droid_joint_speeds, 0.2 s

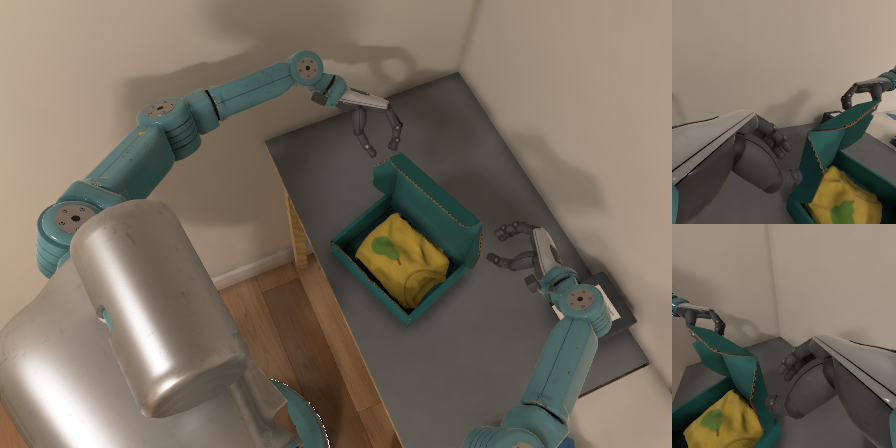R joints 70 33 -64 53 120 -53 -11, 621 -149 215, -24 69 -68, 93 37 5, 33, tips 15 23 124, 21 71 125, 4 71 125. L joints 67 33 -57 55 113 -55 -8, 618 154 215, -24 -68 -69, -93 37 -4, 29, tips 15 -25 124, 21 -69 125, 4 -68 126. Torso joints 345. Base. Camera 89 -273 1254, 30 32 -90, 73 -68 0

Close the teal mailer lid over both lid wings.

[-0.01, -0.01, -0.01, 0.06, -0.04, 0.05, 0.07, 0.65, 0.000, 0.000, 0.000, 0.000, 0.000, 0.000, 0.000, 0.000, 0.000, 0.01, -0.09, 0.02, -0.06, 0.00, 0.00, -0.02, 0.70, 0.000, 0.000, 0.000, 0.000, 0.000, 0.000, 0.000, 0.000, 0.000, 0.000, 0.000, 0.000, 0.00]
